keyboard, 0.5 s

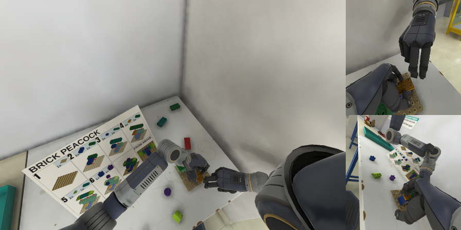R 166 634 143, -33 94 8, -91 -34 22, 45, tips 15 17 124, 24 77 126, 7 77 126, -10 40 66, -21 39 59. L 112 660 193, 9 94 -34, -87 -9 -49, 16, tips 17 -24 107, 18 -66 108, 6 -44 68, -10 -41 61, -22 -41 55. Base. Head -15 50. Camera 710, 0 77 64, 100 0 0

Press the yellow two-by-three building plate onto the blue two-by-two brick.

R> x1 L> f6 x3
